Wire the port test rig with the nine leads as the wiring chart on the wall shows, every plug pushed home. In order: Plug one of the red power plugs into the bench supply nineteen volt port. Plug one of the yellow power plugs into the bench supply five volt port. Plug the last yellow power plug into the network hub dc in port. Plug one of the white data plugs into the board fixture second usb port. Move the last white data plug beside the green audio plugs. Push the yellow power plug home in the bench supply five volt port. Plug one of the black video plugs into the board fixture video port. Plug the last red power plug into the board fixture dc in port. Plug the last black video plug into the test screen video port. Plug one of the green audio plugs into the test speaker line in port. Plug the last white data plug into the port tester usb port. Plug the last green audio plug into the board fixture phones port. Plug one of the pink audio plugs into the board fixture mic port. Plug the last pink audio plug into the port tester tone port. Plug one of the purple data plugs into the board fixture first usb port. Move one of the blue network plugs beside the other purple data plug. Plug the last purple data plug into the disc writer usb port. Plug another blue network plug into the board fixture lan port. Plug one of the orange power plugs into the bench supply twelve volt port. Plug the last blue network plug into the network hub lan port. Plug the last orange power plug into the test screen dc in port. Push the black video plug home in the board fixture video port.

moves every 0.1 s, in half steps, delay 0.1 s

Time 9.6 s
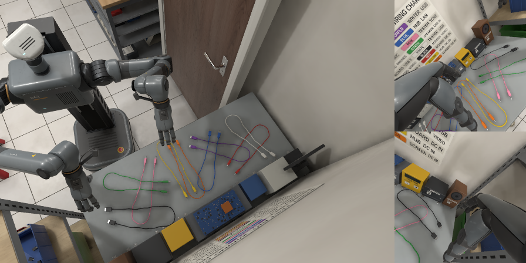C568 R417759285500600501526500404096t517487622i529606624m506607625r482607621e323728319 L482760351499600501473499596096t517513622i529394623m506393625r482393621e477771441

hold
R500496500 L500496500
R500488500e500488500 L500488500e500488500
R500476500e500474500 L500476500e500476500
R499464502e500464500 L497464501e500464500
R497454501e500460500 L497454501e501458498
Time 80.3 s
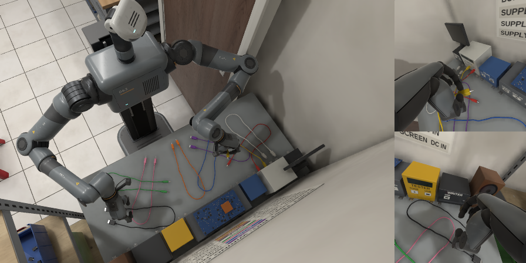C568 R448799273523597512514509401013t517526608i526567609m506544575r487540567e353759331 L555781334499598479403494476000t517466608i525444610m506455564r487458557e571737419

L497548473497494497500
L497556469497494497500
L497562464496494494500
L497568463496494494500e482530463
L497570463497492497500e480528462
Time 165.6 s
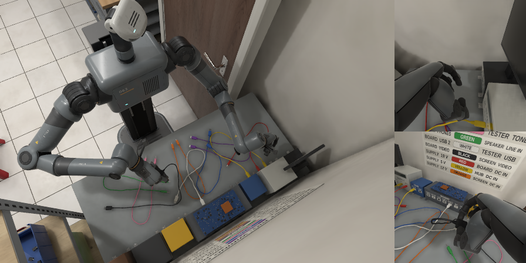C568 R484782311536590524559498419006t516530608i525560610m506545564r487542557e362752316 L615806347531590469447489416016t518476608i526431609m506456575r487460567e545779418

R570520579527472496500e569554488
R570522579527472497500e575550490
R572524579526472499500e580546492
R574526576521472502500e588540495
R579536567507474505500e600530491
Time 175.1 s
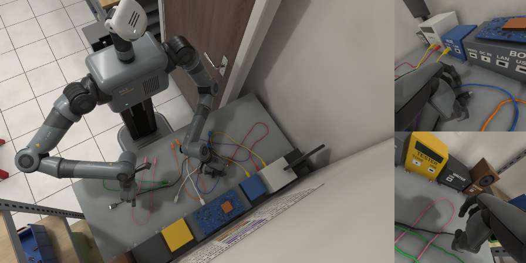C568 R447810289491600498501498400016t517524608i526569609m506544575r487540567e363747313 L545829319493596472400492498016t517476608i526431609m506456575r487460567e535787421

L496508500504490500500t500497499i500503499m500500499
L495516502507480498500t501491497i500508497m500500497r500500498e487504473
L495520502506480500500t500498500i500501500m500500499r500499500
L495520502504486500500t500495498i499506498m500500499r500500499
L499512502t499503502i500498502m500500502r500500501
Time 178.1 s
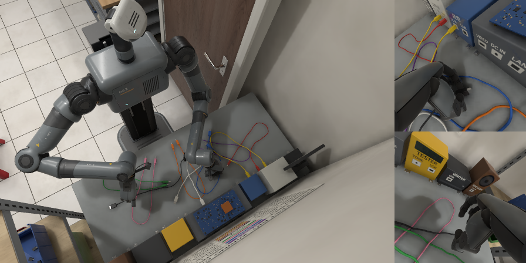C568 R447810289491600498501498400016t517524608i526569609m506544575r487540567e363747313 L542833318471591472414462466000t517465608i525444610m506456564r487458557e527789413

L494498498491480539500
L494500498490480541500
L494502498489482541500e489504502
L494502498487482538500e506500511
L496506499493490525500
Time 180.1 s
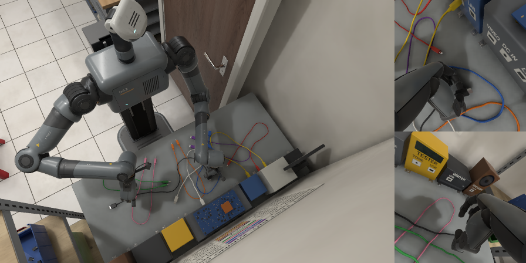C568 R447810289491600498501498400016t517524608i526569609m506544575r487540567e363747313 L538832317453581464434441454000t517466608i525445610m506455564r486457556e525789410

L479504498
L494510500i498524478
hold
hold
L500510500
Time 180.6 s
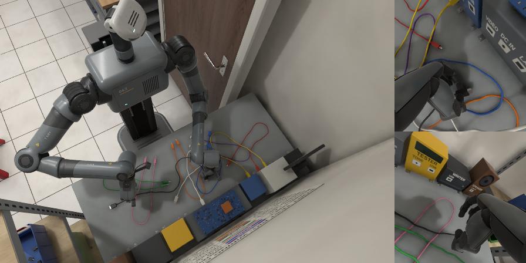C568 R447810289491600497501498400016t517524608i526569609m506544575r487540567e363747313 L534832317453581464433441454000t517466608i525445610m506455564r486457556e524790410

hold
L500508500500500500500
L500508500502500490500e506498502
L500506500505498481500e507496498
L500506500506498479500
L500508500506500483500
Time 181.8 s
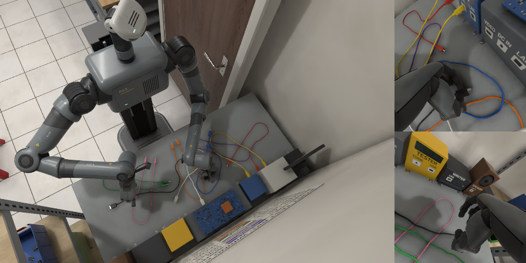C568 R447810289491600498501498400016t517524608i526569609m506544575r487540567e363747313 L534833317468589468425455451000t517466608i525445610m506455564r486457556e524789409

L511502504501500487500t500501500i500499500
L515500506505500482500t500502500
L519500507509498476500t500502500i500498500
L519500507510498469500t500502500i500498500
L519500505510500468500t501505500i501493500m500500502r500501502
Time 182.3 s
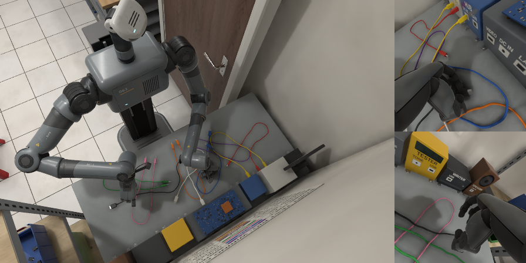C568 R447810289491600498501498400016t517524608i526569609m506544575r487540567e363747313 L538833318480594471420467449002t516468608i525443610m506455564r486457556e526789409

L518500505510500469500t501510500i501488499m500501506r500501505
L513498505508500473500m500500506r500501505
L500488504506500483500t500505500m500500506r500501506
L488480504503500493500t500500499m500500506r500501505
L474478505t500499500r500501504e499500497
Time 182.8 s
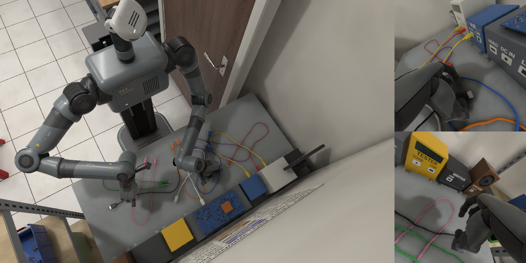C568 R447810289491600498501498400016t517524608i526569609m506544575r487540567e363747313 L542833320505598479415493448017t517478608i526431609m506456570r487459562e527787406

L468482505t500499500r500500503
L480490503m500500501
L493498502r500500501
hold
hold
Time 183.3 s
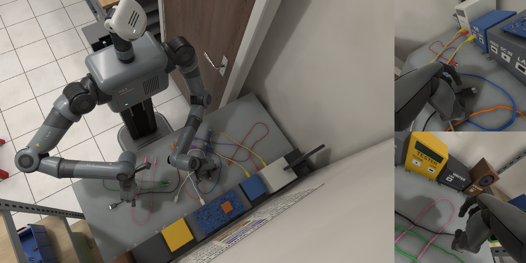C568 R447810289491600498501498400016t517524608i526569609m506544575r487540567e363747313 L537829321506598479415494448016t517477608i526431609m506456574r487460567e526788406

hold
hold
L494498489489524496500
L486500480479542494500
L484504487486530497500
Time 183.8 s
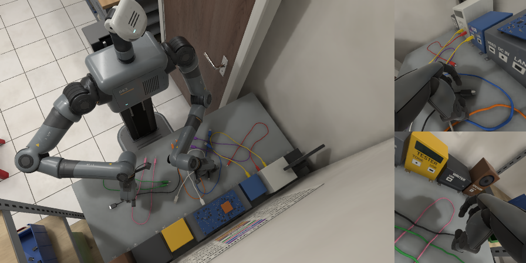C568 R447810289491600498501498400016t517524608i526569609m506544575r487540567e363747313 L536829320505597478414493450016t517476608i526431609m506456574r487460567e527788407

L482506495494512500500
L488514498
L494516498
L494510500
L491506501i500500501
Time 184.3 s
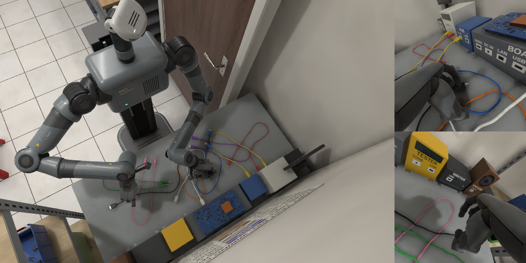C568 R447810289491600498501498400016t517524608i526569609m506544575r487540567e363747313 L533831317503595468406492468016t517476608i526431608m506456574r487460567e528788411

L487506499
L485506499
L485508499e500500496
L489508500
L496508500
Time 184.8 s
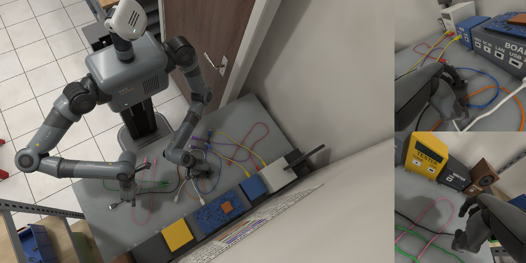C568 R447810289491600498501498400016t517524608i526569609m506544575r487540567e363747313 L529831317503595468406492468015t517476608i526432608m506456574r487460567e527789410

hold
L497506501
hold
hold
L494506500
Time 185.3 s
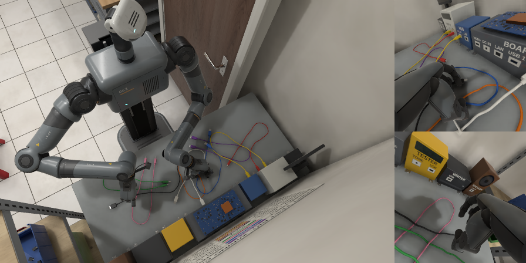C568 R447810289491600498501498400016t517524608i526569609m506544575r487540567e363747313 L529831317503595468406492468016t517476608i526431609m506456574r487460567e527789410

L489506500
L487508499i500501501
L487510499
L490510498
L496508499
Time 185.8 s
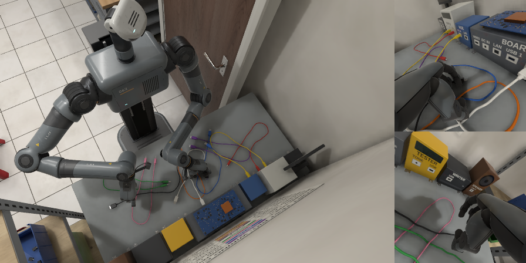C568 R447810289491600498501498400016t517524608i526569609m506544575r487540567e363747313 L526831317503595468406492468015t517476608i526433609m506456574r487460567e526789409

L498504499i500499500
hold
hold
Li500500499
hold
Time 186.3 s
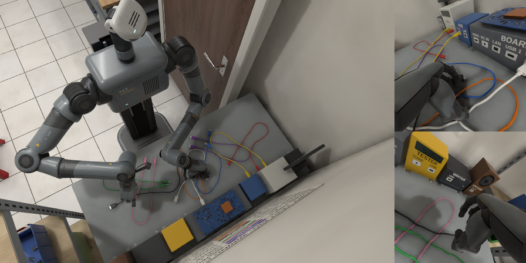C568 R447810289491600498501498400016t517524608i526569609m506544575r487540567e363747313 L525832316503595468406492468016t517476608i526432610m506456574r487460567e525789409

hold
L514496508
L529490513
L543488521
L551490524
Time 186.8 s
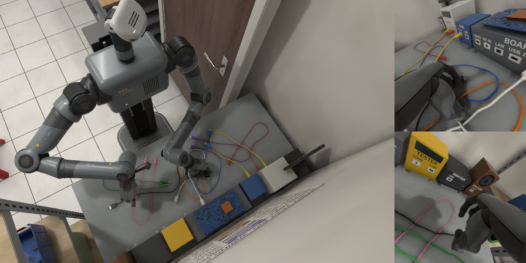C568 R447810289491600498501498400016t517524608i526569609m506544575r487540567e363747313 L528831318502595468406492468016t517476608i526432609m506456574r487460567e527789411

L533496515e521494517
L511498504
hold
hold
L506500502502500488500t500497500i500502500
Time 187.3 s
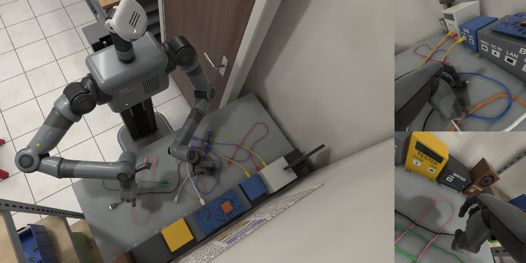C568 R447810289491600498501498400016t517524608i526569609m506544575r487540567e363747313 L535830321502595468406491468016t517476608i526432609m506456574r487460567e531788415

L511500504503500475500t500495500i500504500
L513502505503502471500i500505500
L511504504503502471500
L511506504502502473500t501495498i500505498m500500499r500500499
L509506504503502475500t500501500i500500501m500500501r500501500
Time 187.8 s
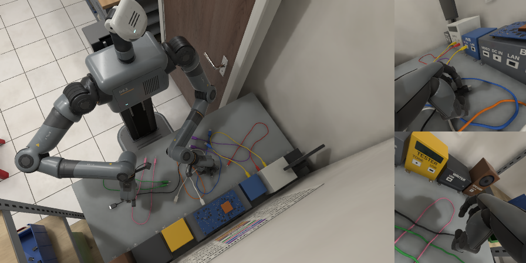C568 R447810289491600498501498400016t517524608i526569609m506544575r487540567e363747313 L539830322521593470406511469009t517472608i525436609m506456574r487460567e532787413

L507504503502502484500t500499499i500503499m500500501r500500499
L502502501t500492497i499509496m500500498r500500498
Lt499500500i500499500m500499500r500499500
Lm500500501r500500501
Lt500506502i501492503m500500501
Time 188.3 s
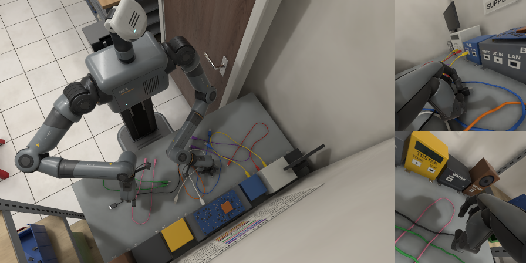C568 R447810289491600498501498400016t517524608i526569609m506544575r487540567e363747313 L540831323532590471407523470000t518466605i525444606m506456574r487460565e532787413

L497500501t500504501i500495501
L496502500
hold
L498502499
hold
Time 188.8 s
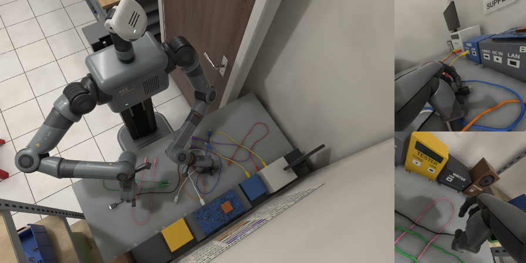C568 R447810289491600498501498400016t517524608i526569609m506544575r487540567e363747313 L540832323532590471407523470010t517472607i526435609m506456575r487460567e531787413

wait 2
L499504502
L501508503501500503500
L503508503
L507508503i500500501
L510508502
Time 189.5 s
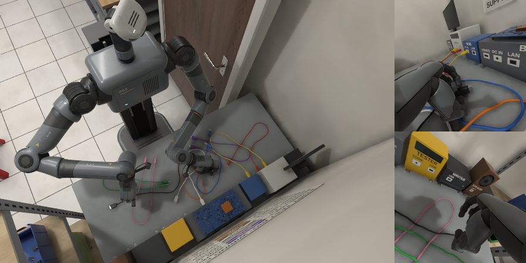C568 R447810289491600498501498400016t517524608i526569609m506544575r487540567e363747313 L540832323531590471407522471010t517472607i526435608m506456575r487460567e531787413

L512510502i500499502
L514510503
L512512502i500499503e509496504
L508512501
L509506499i500501500
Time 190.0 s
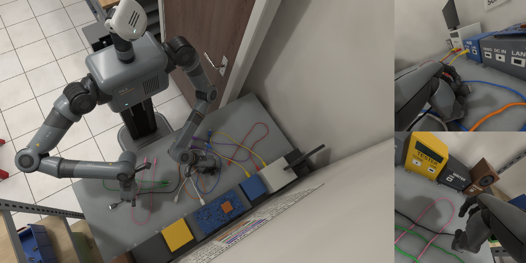C568 R447810289491600498501498400016t517524608i526569609m506544575r487540567e363747313 L543834323531591471407522470011t517472607i526434610m506456575r487460567e533787413

L508504501499500504500
L509506504499500508500
L510506502499500513500i500500499
L506506500499500515500
L504504501500500511500
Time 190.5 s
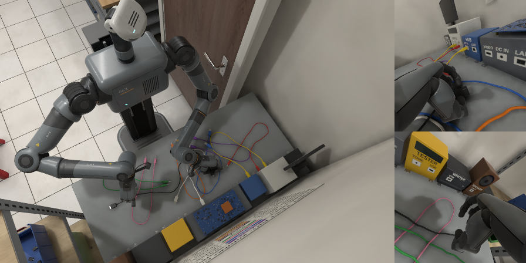C568 R447810289491600498501498400016t517524608i526569609m506544575r487540567e363747313 L544835323524592470406515470011t517473607i526435609m506456575r487460567e534786415

L502502501500500504500t500500501
hold
hold
L498496499501500503500
L494490500503500508500
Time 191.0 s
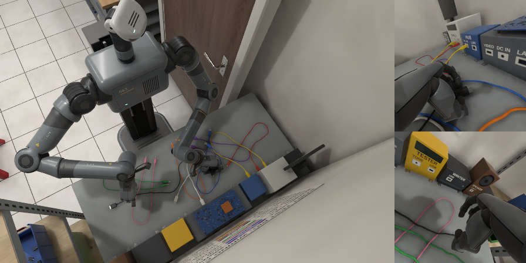C568 R447810289491600498501498400016t517524608i526569609m506544575r487540567e363747313 L544835323520593470405511470011t518472608i526435609m506456575r487460567e534786416

L490480498502500511500
L485472499500500511500
L471478497498500510500
L455490495498500510500e487504491
L455502495
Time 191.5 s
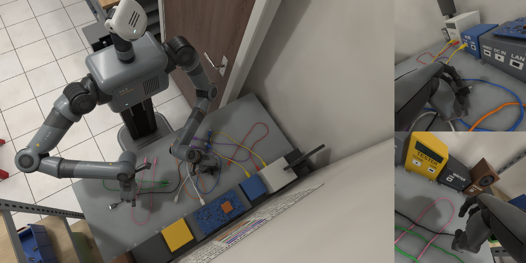C568 R447810289491600498501498400016t517524608i526569609m506544575r487540567e363747313 L540830323512595471405503470011t517473608i526435609m506456575r487460567e533787416

L465510497
L481514499
L497514501
L510508502
L518504503
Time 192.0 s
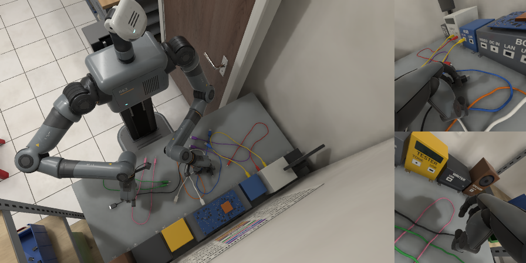C568 R447810289491600498501498400016t517524608i526569609m506544575r487540567e363747313 L533832322510595471405501470011t517473608i526435608m506456575r487460567e530788414

L521504502
L521504502i500499501
L521504502
L520506503i500498502
L520506503501500498500
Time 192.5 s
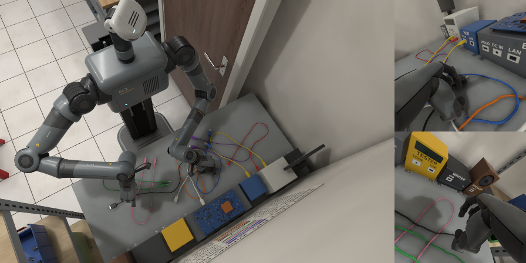C568 R447810289491600498501498400016t517524608i526569609m506544575r487540567e363747313 L538832323510595470405501470010t517473608i525437608m506456575r487460567e532787415

L522508504i500496502
L521508502501500496500
L516510502502498494500i500496502
L512508502501498496500
L506508502501500498500
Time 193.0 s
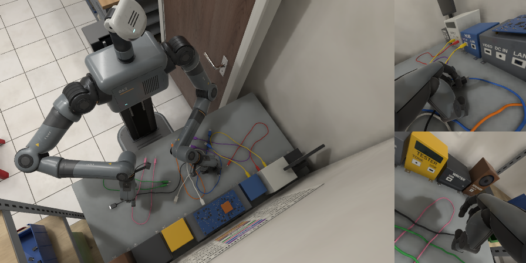C568 R447810289491600498501498400016t517524608i526569609m506544575r487540567e363747313 L542832323515595471405505470010t517473608i526436608m506456575r487460567e533787416

Li500496502
hold
L504506501501498503500
L499498502501492509500e500500494
L499490504503486514500
L509484504502490518500
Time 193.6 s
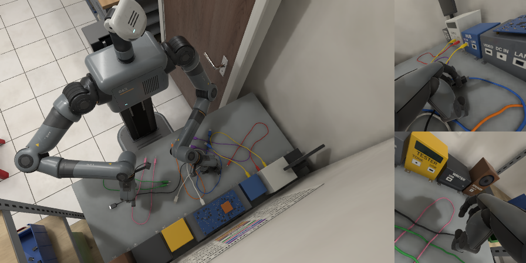C568 R447810289491600498501498400016t517524608i526569609m506544575r487540567e363747313 L542832323515595472405506469011t517473608i526434609m506456575r487460567e533787415

L523480502498496523500i500501499
L532486506497500525500i500502499
L536494507496500526500i500503499
L530508505494500526500
L521516502496500522500
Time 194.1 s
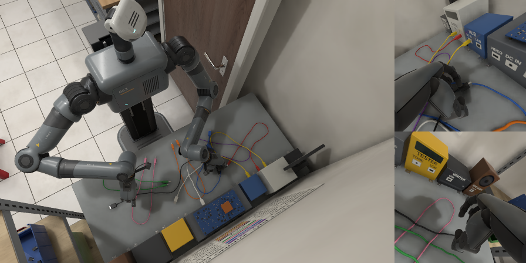C568 R447810289491600498501498400016t517524608i526569609m506544575r487540567e363747313 L547829325495596471408484463011t517473608i526434610m506456575r487460567e535786418

L508518501497500520500
L497516501497500518500
L487510499498500516500
L480504497497500514500e497502501
L475502497498500510500
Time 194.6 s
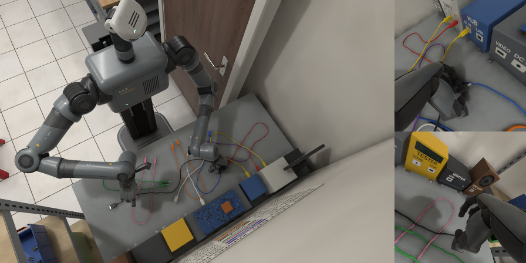C568 R447810289491600498501498400016t517524608i526569609m506544575r487540567e363747313 L548833325477592468413466464011t517473608i526435609m506456575r487460567e534787421

L475500497499500508500
L479500498498500510500
L484500498498500510500
L496494499
L508490501
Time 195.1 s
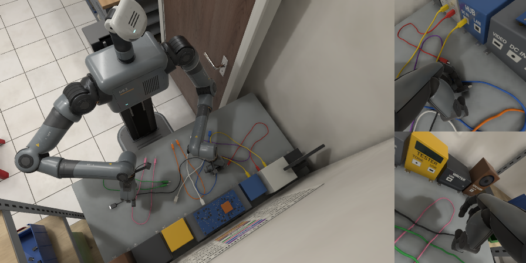C568 R447810289491600498501498400016t517524608i526569609m506544575r487540567e363747313 L542833324469589466417457464011t517473608i526435609m506456575r487460567e533788421

L523490502
L528494504
L520498503
hold
hold
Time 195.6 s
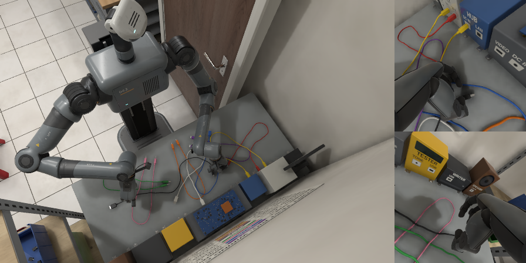C568 R447810289491600498501498400016t517524608i526569609m506544575r487540567e363747313 L547831325468588466417456465011t517473608i526435609m506456575r487460567e534787421

hold
L501506503501496498500
L503514503501492496500
L503514503
L501512503500498500500t500499500
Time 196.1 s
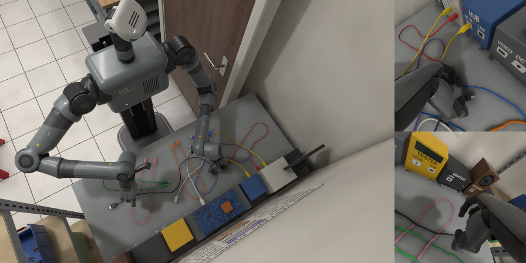C568 R447810289491600498501498400016t517524608i526569609m506544575r487540567e363747313 L547832325470589465418458462011t517473608i526435609m506456575r487460567e534787421

L497512501501498503500
L494510500
L494510500501500503500
L492508499
L488508498
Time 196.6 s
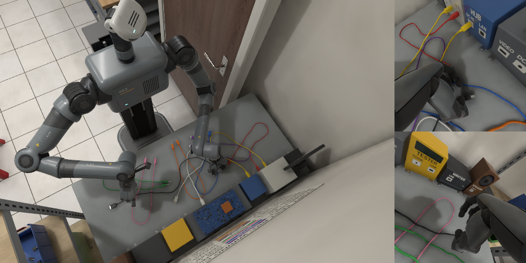C568 R447810289491600498501498400016t517524608i526569609m506544575r487540567e363747313 L547832325470589465419457461011t518473606i526435609m506456575r487460567e533788421

L485508499
L485510499501500496500t498501503
L488510498502500494500
L494510500t498500503
hold
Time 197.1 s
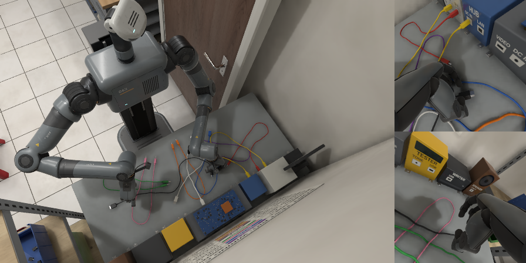C568 R447810289491600498501498400016t517524608i526569609m506544575r487540567e363747313 L543832324471589465418458461012t517474608i526435609m506456575r487460567e532788420

Lt501500499i500499500
hold
L498504499501498498500
L497504501505492487500i500498501
L499504502507484477500i500498501e496498481
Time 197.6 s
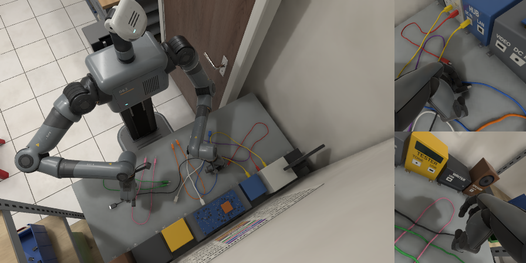C568 R447810289491600498501498400016t517524608i526569609m506544575r487540567e363747313 L543833324473590465417460460010t517473608i526436608m506456575r487460567e532788420

L501506503509480471500
L501506503509480471500i500498501
L500504500505488482500
L498502499500496494500
hold
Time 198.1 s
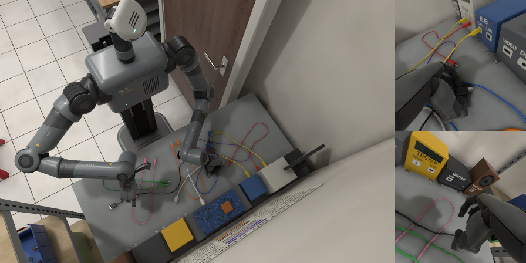C568 R447810289491600498501498400016t517524608i526569609m506544575r487540567e363747313 L544834325498595470418481446011t517473608i526434609m506456575r487460567e530788415

hold
Lt500495500i499505500
hold
Li499506500
Li499506499
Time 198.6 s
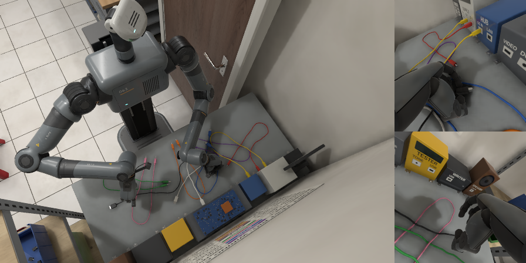C568 R447810289491600498501498400016t517524608i526569609m506544575r487540567e363747313 L544834325499595470418482446007t517470608i525437610m506456575r487460567e529788415

Li499506499
Lt500499500i500506500
Lt500497500i500505500
Lt501496498i500505497
Lt503484492i499515490m500500497r500500498
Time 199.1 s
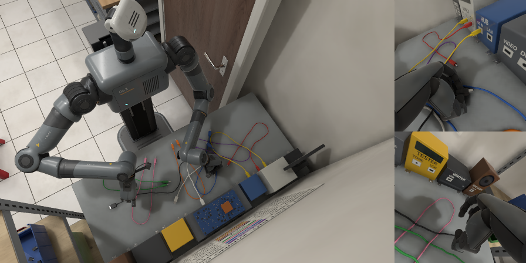C568 R447810289491600498501498400016t517524608i526569609m506544575r487540567e363747313 L544834325499595470418482446001t517468608i525444610m506456575r487460567e529788415

Lt504474484i498523481r500500497
Lt505472483i498525479m500500497
Lm500500497r500500497
Lt505472482i498526478m500500497r500500497
Lm500500497
